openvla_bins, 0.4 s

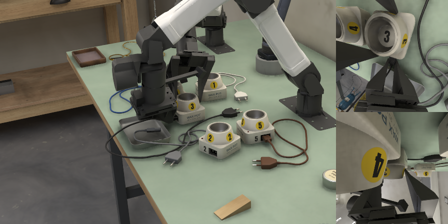R 51 -37 1458, 7 88 -47, 98 3 21, 63. L 3 13 1434, -3 68 73, 37 69 -62, 17. Camera 1470, -7 -89 -44

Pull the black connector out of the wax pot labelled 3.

128 128 128 128 128 128 179 124 128 127 127 127 131 23
